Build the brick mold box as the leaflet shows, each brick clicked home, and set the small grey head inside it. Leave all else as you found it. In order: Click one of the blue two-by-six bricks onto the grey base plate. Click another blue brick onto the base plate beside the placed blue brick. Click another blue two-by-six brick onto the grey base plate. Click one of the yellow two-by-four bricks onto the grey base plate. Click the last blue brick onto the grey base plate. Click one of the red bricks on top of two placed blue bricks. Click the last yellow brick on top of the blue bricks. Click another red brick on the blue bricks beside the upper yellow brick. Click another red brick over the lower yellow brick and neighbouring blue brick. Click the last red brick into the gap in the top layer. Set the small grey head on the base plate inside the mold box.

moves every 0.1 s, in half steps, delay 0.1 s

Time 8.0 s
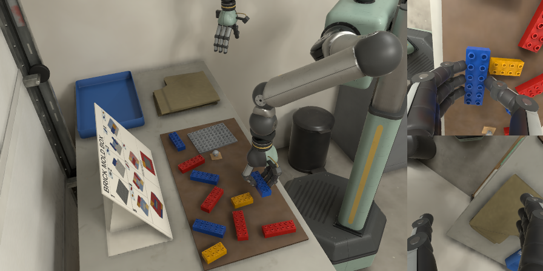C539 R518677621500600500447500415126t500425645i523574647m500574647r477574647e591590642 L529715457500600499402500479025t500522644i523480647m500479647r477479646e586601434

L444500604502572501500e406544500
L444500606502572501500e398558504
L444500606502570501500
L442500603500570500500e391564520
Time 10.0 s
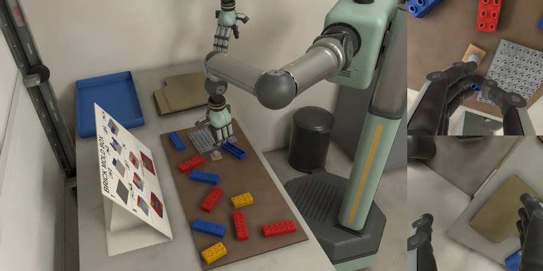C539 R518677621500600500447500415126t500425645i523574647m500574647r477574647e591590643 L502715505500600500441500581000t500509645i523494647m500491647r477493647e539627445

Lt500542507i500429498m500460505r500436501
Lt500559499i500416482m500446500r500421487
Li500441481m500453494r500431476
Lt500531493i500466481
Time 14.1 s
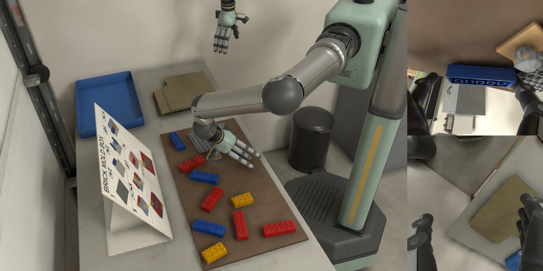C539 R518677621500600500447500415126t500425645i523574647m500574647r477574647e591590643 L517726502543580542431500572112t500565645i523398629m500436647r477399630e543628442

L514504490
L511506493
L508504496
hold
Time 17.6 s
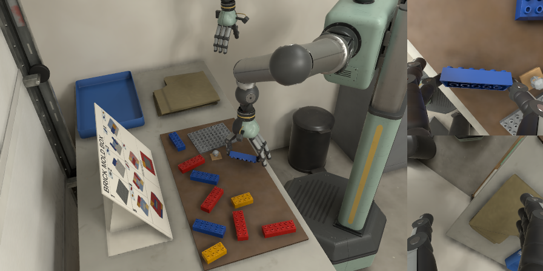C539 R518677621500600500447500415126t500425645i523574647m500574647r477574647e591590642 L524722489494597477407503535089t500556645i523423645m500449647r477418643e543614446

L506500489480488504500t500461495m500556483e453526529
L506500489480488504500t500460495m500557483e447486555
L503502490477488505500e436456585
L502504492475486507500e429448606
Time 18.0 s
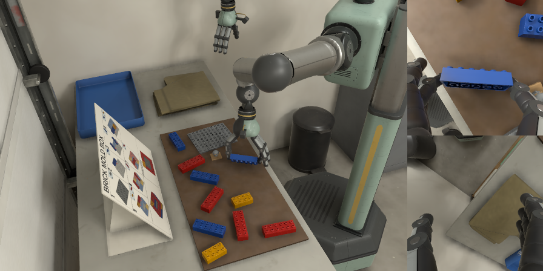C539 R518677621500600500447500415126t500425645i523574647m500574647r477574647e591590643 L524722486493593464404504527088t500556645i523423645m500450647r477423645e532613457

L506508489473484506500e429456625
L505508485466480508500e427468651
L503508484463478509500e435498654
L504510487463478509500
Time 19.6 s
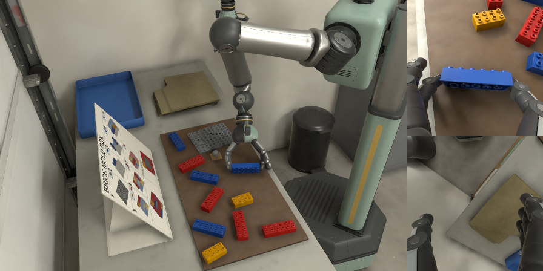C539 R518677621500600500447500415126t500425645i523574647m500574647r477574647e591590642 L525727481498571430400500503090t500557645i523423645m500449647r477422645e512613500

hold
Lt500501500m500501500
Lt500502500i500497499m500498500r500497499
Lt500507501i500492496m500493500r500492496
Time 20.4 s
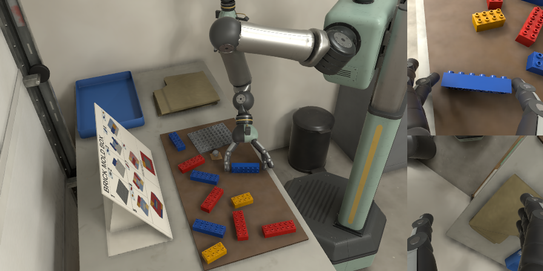C539 R518677621500600500447500415126t500425645i523574647m500574647r477574647e591590642 L524727481498571430400500503115t500568645i523409638m500435647r477408637e512613500

Li500492494r500492493
Li500496496
Li500497497r500496497
L501496498510500501500i500498498
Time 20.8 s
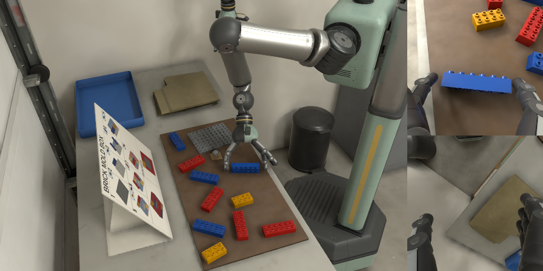C539 R518677621500600500447500415126t500425645i523574647m500574647r477574647e591590642 L524727481498571430400500503114t500566645i523399631m500435647r477399630e512613500

L501494496523500501500e526466431
L504494493532498499500e543450404
L504494493538500499500e561454385
L503494497540500500500e576462377
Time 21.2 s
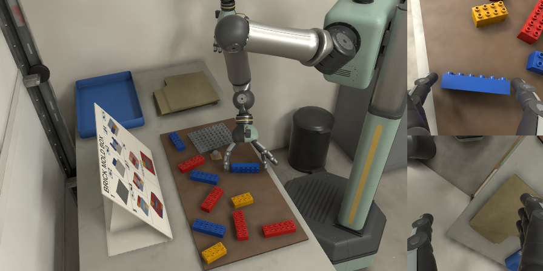C539 R518677621500600500447500415126t500425645i523574647m500574647r477574647e591590643 L524727480499582443400500502113t500566645i523398629m500435647r477397629e521604480

L503496499540500498500e583466390
L503498499538500499500e581464415
L503498497538500499500e583456436
L504496495542500499500e588456446
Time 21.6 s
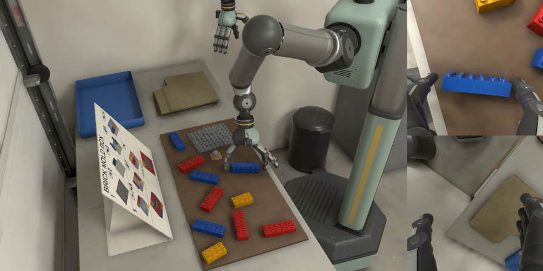C539 R518677621500600500447500415126t500425645i523574647m500574647r477574647e591590643 L525727480499595470400500503113t500566645i523398629m500435647r477397629e539596460

L502496494549500499500
L502498492552498500500
L503500490554498500500
L503500490554500500500
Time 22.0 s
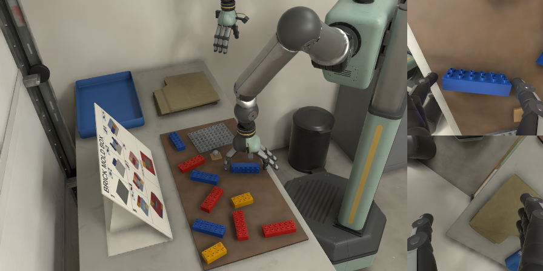C539 R518677621500600500447500415126t500425645i523574647m500574647r477574647e591590643 L524727480500600506400500502113t500566645i523398629m500435647r477397629e558590449

L502500492552500500500
L502500492546500500500
L504500495534500498500
L503500497517500499500
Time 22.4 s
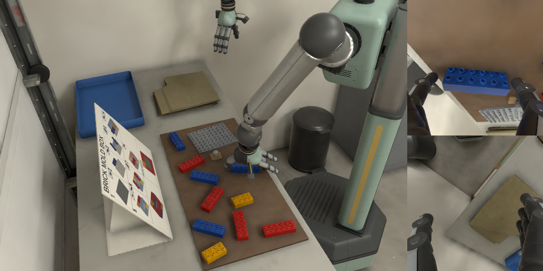C539 R518677621500600500447500415126t500425645i523574647m500574647r477574647e591590643 L524727479501591541400500503113t500566645i523398629m500435647r477397629e564594443

L503498499506500500500
hold
hold
L502500501
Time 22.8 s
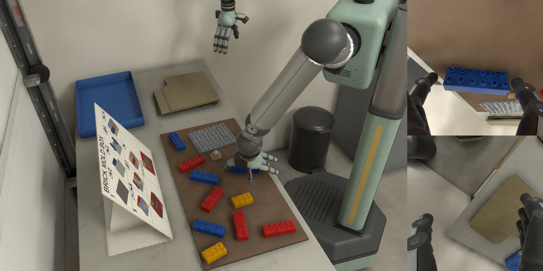C539 R518677621500600500447500415126t500425645i523574647m500574647r477574647e591590643 L524727479501589546400500503113t500566645i523398629m500435647r477397629e564595443

hold
L501500504500502500500t500497500m500503500
L497500510500504500500t500493500m500506500
L496498511500506500500t500490500m500509500
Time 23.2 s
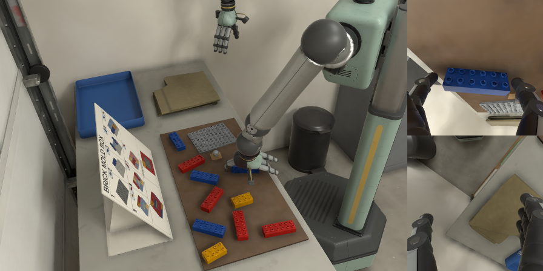C539 R518677621500600500447500415126t500425645i523574647m500574647r477574647e591590643 L524727480502589546400500504108t500564645i523398629m500438647r477397629e563595443

Lt500490500m500511500
Lm500504500
Lt500495500m500504500
Lt500500501i500501501m500511501
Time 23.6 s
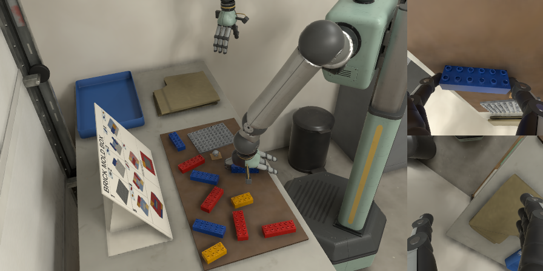C539 R518677621500600500447500415126t500425645i523574647m500574647r477574647e591590643 L524727480503589546400500506094t500556645i523398629m500445647r477397629e563595443

Lt500485501i500503503m500535497r500503503
L502494501493500502500t500470499i500506505m500553489r500506505
L501488503483500501500t500464498i500506505m500553487r500507505
L503484503472498502500t500466497i500506505m500550487r500506505
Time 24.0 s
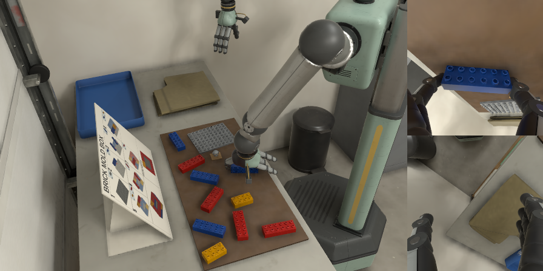C539 R518677621500600500447500415126t500425645i523574647m500574647r477574647e591590643 L523726480502591542400500506089t500557646i523402633m500450647r477401633e563593444

L503486505464498501500t500469497i500506505m500544490r500506505
L503490503460498502500t500473499i500507505m500540493r500507505
L503492503458498501500t500477500i500507504m500535495
L503494503458498501500t500481500i500507504m500530496
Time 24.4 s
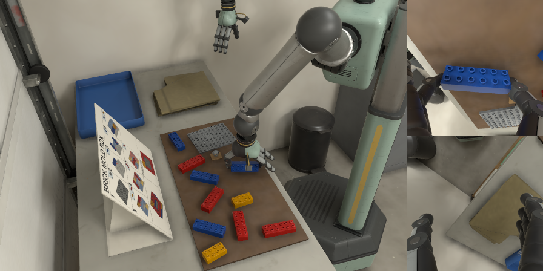C539 R518677621500600500447500415126t500425645i523574647m500574647r477574647e591590643 L524724480501599517400500504089t500556645i523409638m500449647r477409639e559589450

L501496504458498501500t500484501i500507504m500526498r500505503e440504538
L501498504458498501500t500486500i500507504m500523498r500506503
L503500505456498501500t500488501i500507503m500522499
L503500505458500501500i500505502m500521499r500504502
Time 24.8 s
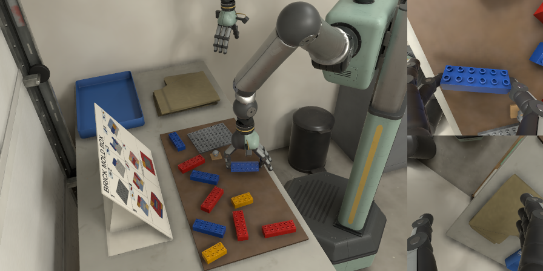C539 R518677621500600500447500415126t500425645i523574647m500574647r477574647e591590642 L523724480500599485400500503090t500556645i523417643m500449647r477416642e545591458

L503502503458500501500t500488501i500504502r500504502e405546562
L503504503458500501500t500487501r500504502e406558567
L501504503460500502500t500485500m500524498
L501504503462500501500t500476500i500499499m500535495
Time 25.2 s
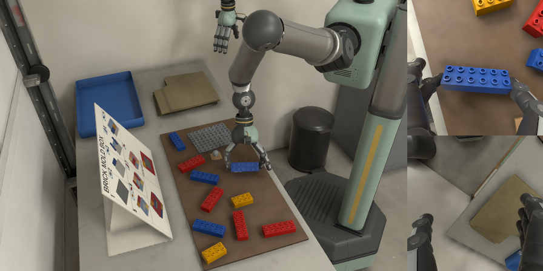C539 R518677621500600500447500415126t500425645i523574647m500574647r477574647e591590642 L524725480499590455400500502090t500557645i523422645m500449647r477420644e525601474

L502504507462500501500t500464497m500551487e427542624
L505508506466500502500t500460496i500499499m500556484
L505510504481500500500t500460495m500556483r500501500
L503508499494500500500i500501501
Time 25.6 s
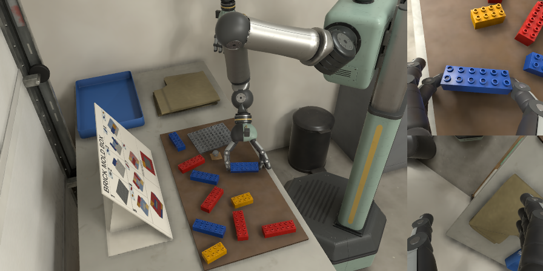C539 R518677622500600500447500415126t500425645i523574647m500574647r477574647e591590643 L524726481498575434400500502089t500556645i523421644m500450646r477421645e514609496

L503504497m500556484
Lt500463496m500554485
Lt500464496m500553486r500502501
Lt500465496m500551487
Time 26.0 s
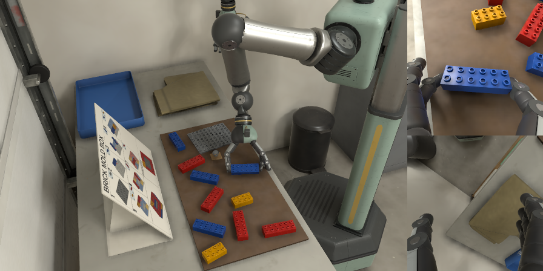C539 R518677621500600500447500415126t500425645i523574647m500574647r477574647e591590642 L524727480499575433400500502089t500556645i523422645m500450646r477420644e514609497

Lt500466497m500550488
hold
L500498500t500467497m500549489
Lt500468497m500548489
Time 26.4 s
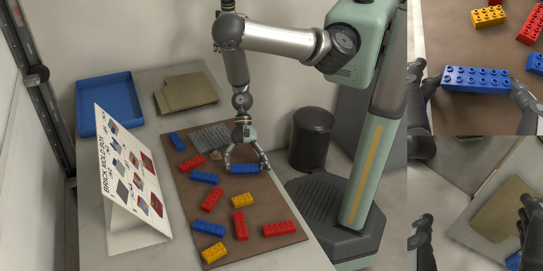C539 R518677621500600500447500415126t500425645i523574647m500574647r477574647e591590642 L523727480499575433400500502089t500556645i523422645m500450646r477420644e514609497

hold
Lt500467497
hold
Lt500472498m500542492
Lt500488501m500518500r500501501
Lt500501500m500500501r500501500
Lm500499500r500501500
Lr500501500
Lt500501500m500500499
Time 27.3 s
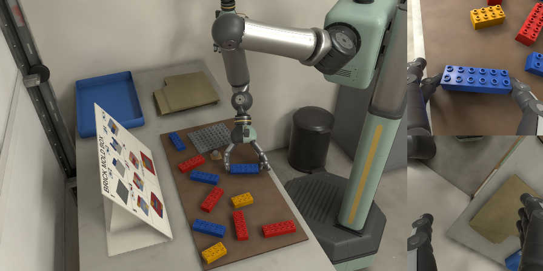C539 R518677621500600500447500415126t500425645i523574647m500574647r477574647e591590642 L523727480499575433400500502094t500558645i523422645m500447647r477419643e514609497

Lt500502500m500499500
Lt500507500i500494497m500494500r500496498
Lt500512500i500486492m500487500r500492496
Lt500510500i500481489r500483489
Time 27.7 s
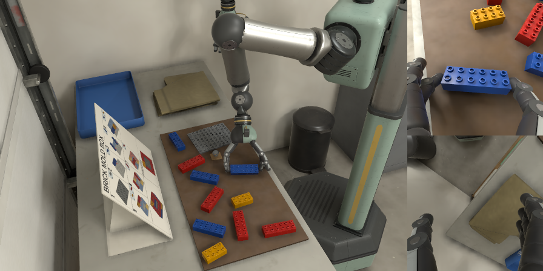C539 R518677621500600500447500415126t500425645i523574647m500574647r477574647e591590642 L523727480499575433400500502101t500562645i523419644m500443647r477417642e514609497

Li500485490m500493500r500484489
Lt500501500i500489492r500488491
Lt500499500i500493494
Lt500498500r500497497
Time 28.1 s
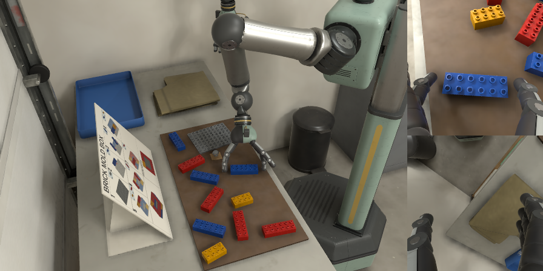C539 R518677621500600500447500415126t500425645i523574647m500574647r477574647e591590643 L523727480499575433400500502119t500570645i523401632m500434647r477400631e514609497

Lr500498498
L502496501
L502494501i500499499
L503488499506500500500
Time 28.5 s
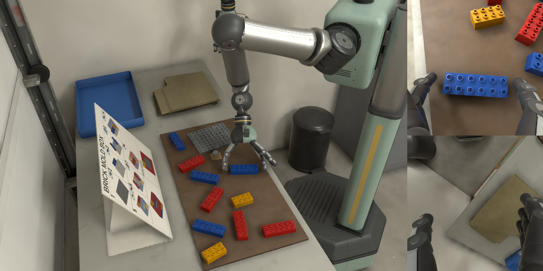C539 R518677621500600500447500415126t500425645i523574647m500574647r477574647e591590643 L523727480498575433400500502117t500568645i523398630m500434647r477398629e514609497

L503480497517500499500
L503474497527502500500
L503474497532504499500
L503474497532506498500e577460394
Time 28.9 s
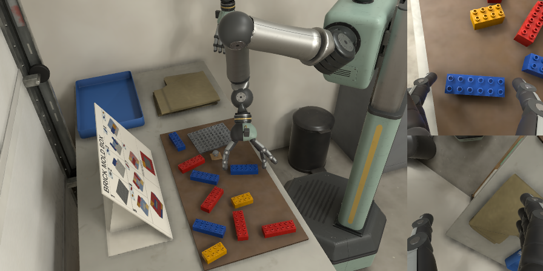C539 R518677621500600500447500415126t500425645i523574647m500574647r477574647e591590643 L523722480498585448400500504117t500568645i523398629m500434647r477398629e524602476

L503478499533510496500e582452421
L501480503533518494500e584446438
L502484501533522494500e586450447
L501484498538526493500e597458445
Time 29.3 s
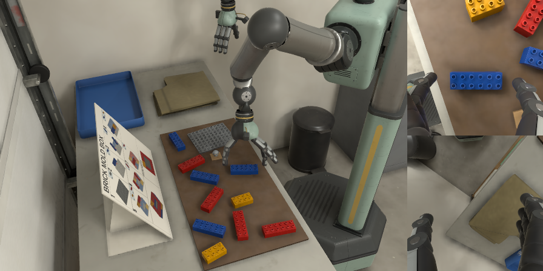C539 R518677621500600500447500415126t500425645i523574647m500574647r477574647e591590643 L523719480498595467401502514117t500568645i523398629m500434647r477398629e542591461

L501482496542530492500e602468444
L501484496537526495500
L501488496528518496500
L502494501516512497500
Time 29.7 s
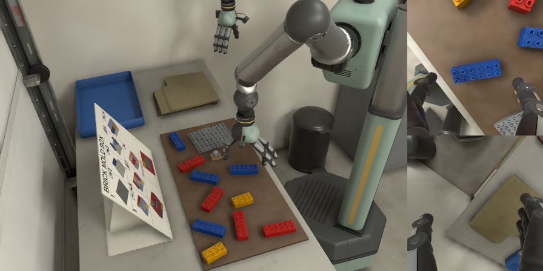C539 R518676621500600500447500415126t500425645i523574647m500574647r477574647e591590643 L523716480498600495406500533117t500568645i523398629m500434647r477398629e560586451

L501496503507506498500
hold
L503498499
hold
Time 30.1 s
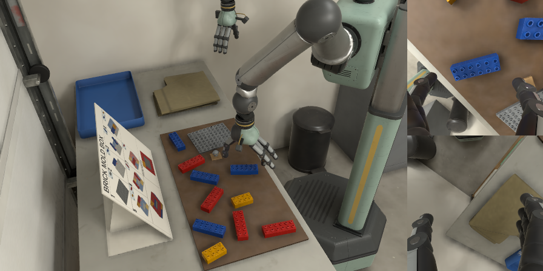C539 R518677621500600500447500415126t500425645i523574647m500574647r477574647e591590643 L523716480500600501407500537117t500568645i523398629m500434647r477398629e562585451

Li500502502r500501502
Lt500503500i500509507m500497500r500508507
Lt500505500i500519513m500495500r500519513
Lt500507500i500524515m500493500r500525515
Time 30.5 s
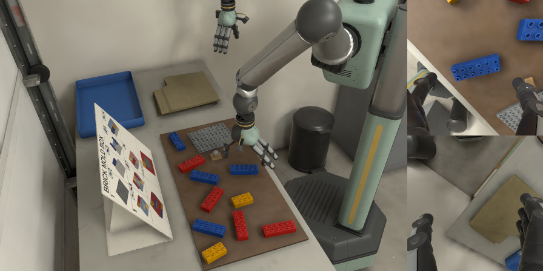C539 R518677621500600500447500415126t500425645i523574647m500574647r477574647e591590643 L523716480500600500407500537120t500569645i523402633m500432647r477402633e562585451

Li500520511r500521511
hold
hold
hold
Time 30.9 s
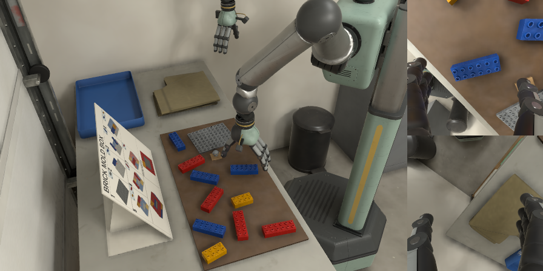C539 R518677621500600500447500415126t500425645i523574647m500574647r477574647e591590643 L523716480500600500407500537126t500575645i523425646m500426646r477425646e562585451

Lm500501500r500502501
L502498501500508500500t500496500i500505500m500504500r500505500
L502498501500520500500t500493500i500508500m500507500r500508500
L502500501500528500500t500490500i500510500m500509500r500510500
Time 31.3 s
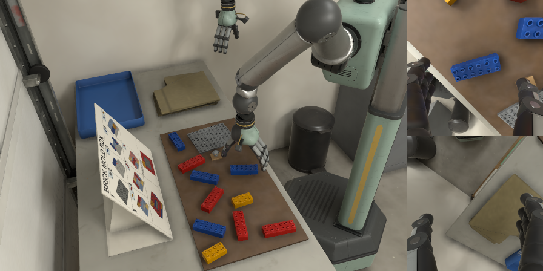C539 R518677621500600500447500415126t500425645i523574647m500574647r477574647e591590643 L523716480500600500410500543124t500572646i523430647m500430647r477431647e561585451

L504500501500532500500t500490500i500510500m500510500r500510500
L504500501500534500500t500491500i500510500m500511500r500510500
L502498501500536500500t500493500i500511500m500511500r500511500
L502498501500534500500t500494499i500511500m500511500r500511500
